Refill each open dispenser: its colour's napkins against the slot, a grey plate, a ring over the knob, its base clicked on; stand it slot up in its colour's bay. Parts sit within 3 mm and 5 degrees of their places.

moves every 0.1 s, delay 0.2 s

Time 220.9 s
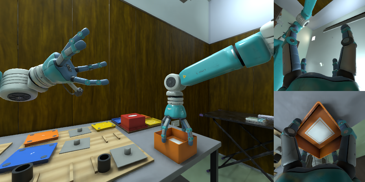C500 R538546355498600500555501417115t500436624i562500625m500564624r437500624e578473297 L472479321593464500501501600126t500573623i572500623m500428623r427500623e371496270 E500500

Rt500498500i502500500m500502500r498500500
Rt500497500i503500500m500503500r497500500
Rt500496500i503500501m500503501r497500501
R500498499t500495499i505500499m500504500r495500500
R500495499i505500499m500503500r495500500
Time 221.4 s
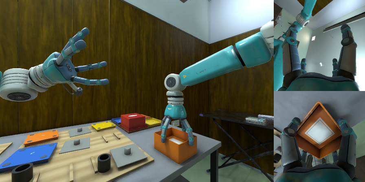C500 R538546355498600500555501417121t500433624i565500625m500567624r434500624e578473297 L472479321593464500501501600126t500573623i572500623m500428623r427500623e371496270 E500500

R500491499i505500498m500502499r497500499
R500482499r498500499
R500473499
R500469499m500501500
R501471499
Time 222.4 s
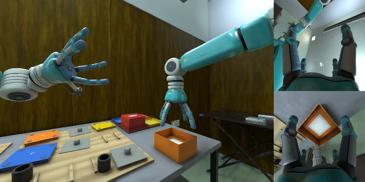C500 R538531355498600500555501417126t500427623i572500623m500573623r428500623e579464296 L472479321593464500501501600126t500573623i572500623m500428623r427500623e371496270 E500500

B499500499
B496500490
B489500473
R502497498 B482500456
R502497497 L502498496 B477499448
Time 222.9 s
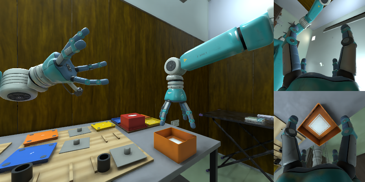C500 R538531355498600499555500417126t500427623i572500623m500573623r428500623e579464295 L472479321593464500501501600126t500573623i572500623m500428623r427500623e371496269 E500500

L501499499 B476497442
R500500500 B478495440
B482494446
B489492458
B498491470
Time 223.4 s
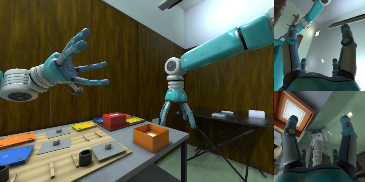C500 R539531355498600500555501417126t500427623i572500623m500573623r428500623e580465296 L472479321593464500501501600126t500573623i572500623m500428623r427500623e371496270 E500500

R500499501 L500499501 B509490472
B521489467
B530488467
B534488467
B534486466
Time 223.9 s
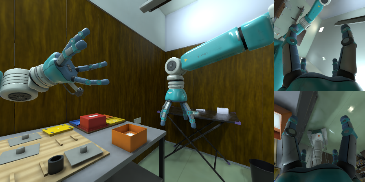C500 R539530355498600500555501417126t500427623i572500623m500573623r428500623e580465296 L472479321593464500501501600126t500573623i572500623m500428623r427500623e371496271 E500500

B530485475
B521483489
R497498498 L498498497 B510482507
R498496496
hold
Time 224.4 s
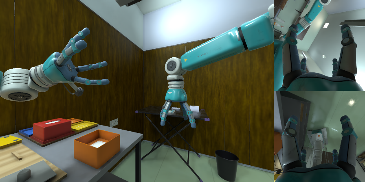C500 R539531355498600499555500417126t500427623i572500623m500573623r428500623e579464296 L472479321593464500501501600126t500573623i572500623m500428623r427500623e370496268 E500500

hold
hold
hold
hold
L501499499
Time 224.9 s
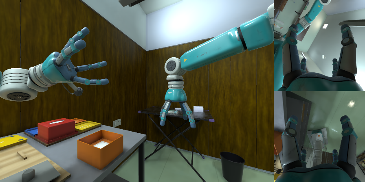C500 R538531355498600500555501417126t500427623i572500623m500573623r428500623e579464296 L472479320594465500501501600126t500573623i572500623m500428623r427500623e371496269 E500500

hold
hold
L496500499500500501500t500496500i497500500m500503500r503500500 B500500500
L491502499501500504500t500488500i488500500m500511500r512500500
L480508502502499509500m500511500
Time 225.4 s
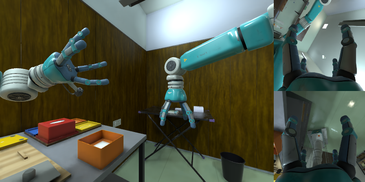C500 R538531355498600500555501417126t500427623i572500623m500573623r428500623e579464296 L472479321593464500501501600126t500573623i572500623m500428623r427500623e371496270 E500500

L470511501504499513500t500490499i490500499m500510499r510500499
R501497498 L462514501504499516500t500493499i490500499m500510499r510500499
L458517504504500518500t500494500i489500500m500511500r511500500
L457517504505500519500t500495500i488500500m500512500r512500500
L457517503505500519500t500494500i488500500m500512500r512500500
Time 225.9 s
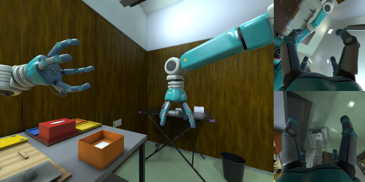C500 R539531355498600500555501417126t500427623i572500623m500573623r428500623e579464296 L460485322598482500500497600103t500559623i558500623m500442623r442500623e365487263 E500500

R500498498 L457517503505500518500t500493500i488500500m500512500r512500500
L457517503505501518500t500492500i488500500m500512500r512500500
L457517503504501519500t500492500i488500500m500512500r512500500
L457518503504501519500t500491500i488500500m500512500r512500500e499488495
R499499499 L457517503505501519500t500490500i493500500m500507500r507500500
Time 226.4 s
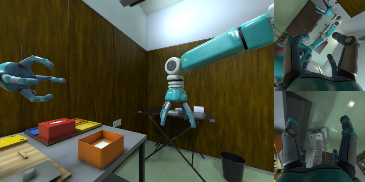C500 R539531355498600500555501417126t500427623i572500623m500573623r428500623e580464296 L435496324598518499503488599077t500549623i541500623m500459623r459500623e361478256 E500500

R499499500 L457517503505501519500t500488500i495500500m500506500r505500500
L458517503504502518500t500488500i496500500m500504500r504500500
L458517503504503519500t500498500i495500499m500505499r505500499
L458518503504503519500t500491497i483500494m500517494r518500494
L458518503503502519500t500498499i497500499m500503499r503500499
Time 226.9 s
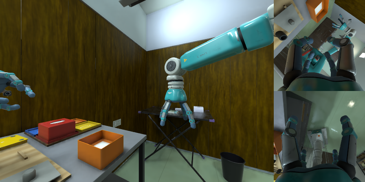C500 R539531355498600500555501417126t500427623i572500623m500573623r428500623e579465296 L411508326586551500511482598050t500534623i530500623m500470623r470500623e361474254 E500500

L458518503503503519500t500488497i488500496m500512496r512500496
L458518503503503519500t500500502i508500503m500492503r492500503
L459517503503503518500
L458518504503504519500t500503502
L458519504502504519500
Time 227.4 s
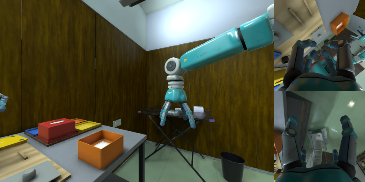C500 R539531355498600500555501417126t500427623i572500623m500573623r428500623e579465296 L384520328560580500524483596033t500525622i521500621m500479621r479500621e362473257 E500500

L458518503502504519500e505498507
L458518503502504519500
L459518504502504519500
L458522503502504519500
L460526503501504518500
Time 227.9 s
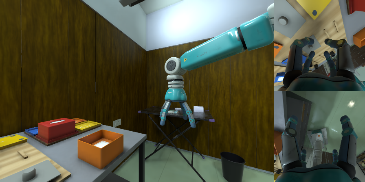C500 R539530355498600500555501417126t500427623i572500623m500573623r428500623e579464296 L363530330532595499535489593041t500527623i528500623m500473623r473500623e364473261 E500500

L466530502501503515500
R500499499 L476531502501502511500
L487522501500501507500
L495511500
L499503500
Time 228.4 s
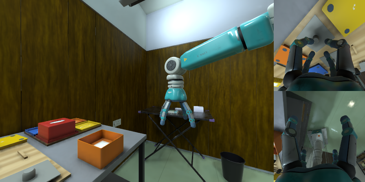C500 R539530355498600500555501417126t500427623i572500623m500573623r428500623e579464296 L342545332503600500543499590042t500527623i528500623m500473623r473500623e367479265 E500500

L500500499
hold
hold
hold
L500500499
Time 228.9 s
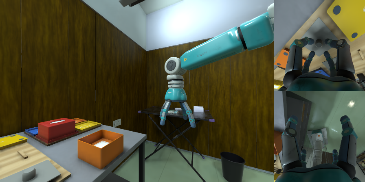C500 R539530355498600500555501417126t500427623i572500623m500573623r428500623e579464296 L341549332500600500544500590042t500527623i528500623m500473623r473500623e367481266 E500500

L500503498
L500507498
L499510498500499501500
L499511499
L500510499
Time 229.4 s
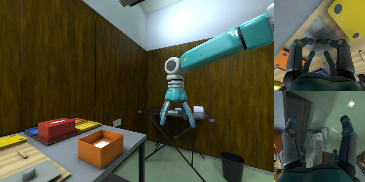C500 R539530355498600500555501417126t500427623i572500623m500573623r428500623e579464296 L341551332500600500544500590042t500527623i528500623m500473623r473500623e367482266 E500500

L500506499
L500502499
L500500499
hold
Lt500491500i491500500m500509500r509500500
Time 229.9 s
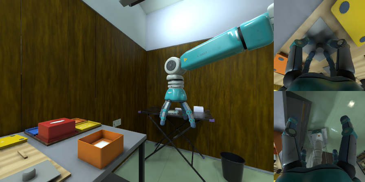C500 R538530355498600500555501417126t500427623i572500623m500573623r428500623e579464296 L341556332499600500543501590042t500527623i528500623m500473623r473500623e367484267 E500500

Lt500488500i488500500m500512500r512500500
Lt500487500i487500500m500513500r513500500
Lt500496499i496500498m500504498r504500498
Lt500492496i488500494m500512494r512500494
Lt500485491i479500487m500522486r522500487
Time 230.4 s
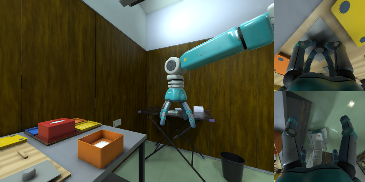C500 R539530355498600500555501417126t500427623i572500623m500573623r428500623e579464296 L341556332499600500543501590022t500517624i519500624m500481624r481500624e367484267 E500500

Lt500481489i474500484m500527483r527500483
Lt500485491i479500488m500523486r523500486
Lt500489494i484500492m500519490r518500490
Li485500492
hold
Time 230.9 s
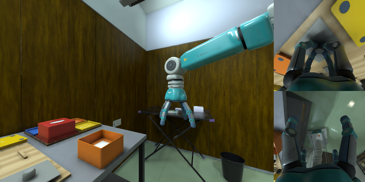C500 R539530355498600500555501417126t500427623i572500623m500573623r428500623e579464296 L341556332499600500543501590018t500515622i515500622m500483622r484500622e367484267 E500500

hold
L501493499
L502487499
L508477500
L518470501
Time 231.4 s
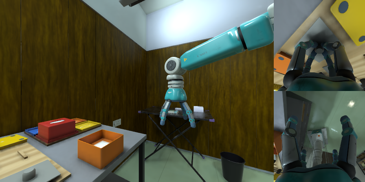C500 R539530355498600500555501417126t500427623i572500623m500573623r428500623e579464296 L341554332499600500543501590018t500515622i515500622m500483622r483500622e367484266 E500500

L533472503500501500500
L544480504
L551487505500501499500
L553491505
L554492505500501499500
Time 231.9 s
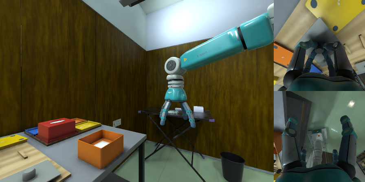C500 R539530355498600500555501417126t500427623i572500623m500573623r428500623e579464296 L357542334499600500544501590018t500515622i515500622m500483622r483500622e365475263 E500500

L554491505e508491509
L553491505
L554491505500501499500
L554492505
L553492505500501499500
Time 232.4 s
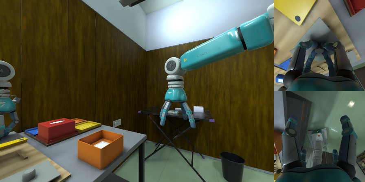C500 R539531355498600500555501417126t500427623i572500623m500573623r428500623e579464296 L387539337500600500545500589018t500515622i515500622m500483622r483500622e369472267 E500500

L553492505
L554491505
L554491505500501499500
L553492505t500488493m499519490
L553492505m499519490e529496521
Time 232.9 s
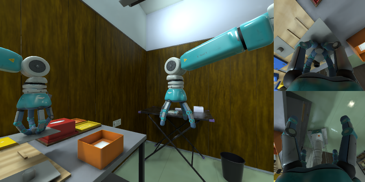C500 R538531355498600500555501417126t500427623i572500623m500573623r428500623e579464296 L416535340501600500546499589018t500515622i515500622m500483622r483500622e378471277 E500500

L553491505500501500500m499519490
L553491505m499519490
L553493505501501499500m498519490
L552496505501501499500m498519490
L549502505m498519490r519499490
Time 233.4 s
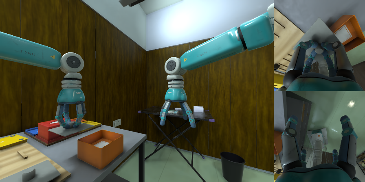C500 R539530355498600500555501417126t500427623i572500623m500573623r428500623e579464296 L446531344501600500548499588018t500515622i515500622m500483622r483500622e395469289 E500500

L540510504m498519490
L528516502500501499500m498519490r519499490
L513514501m498519490r519499490
L504508500m498519490r519499490
L501503499m498519490r519499490
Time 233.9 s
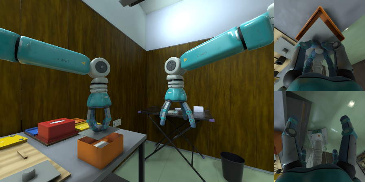C500 R539530355498600500555501417126t500427623i572500623m500573623r428500623e579464296 L467536346503600500549499587018t500515622i515500622m500483622r483500622e413473296 E500500

Lm498519490r519499490
Lm498519490r519499490
Li485499493m498519490r519499490
Li485499493m498519490r519499490
Li485499493m498519490r519499490
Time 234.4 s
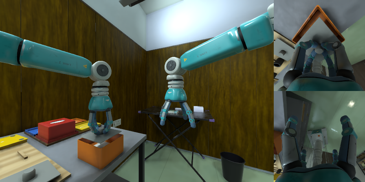C500 R539530355498600500555501417126t500427623i572500623m500573623r428500623e579464296 L468538346503600500549498587018t500515622i515500622m500483622r483500622e414474297 E500500

Li485499492m498519490r519499490
Li485499492m498519490r519499490
Li485499492m498519490r519499490
L499499500500500501500i485499492m498519490r519499490
L499501502500499501500i485499492m498519489r519499489
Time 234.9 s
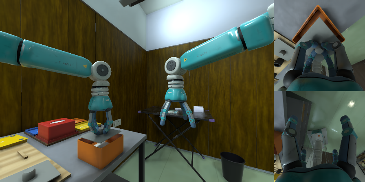C500 R539530355498600500555501417126t500427623i572500623m500573623r428500623e579464296 L467538346503600500549498587018t500515622i515500622m500483622r484500622e414474297 E500500

L498504505500499501500i485499492m498519489r519499489
L497508506500499501500i485499492m497519489r519499489
L498511504i485499492m497519490r519499490
L500512502i485499492m497519490r519499490
L500512500i485499493m497519490r519499490
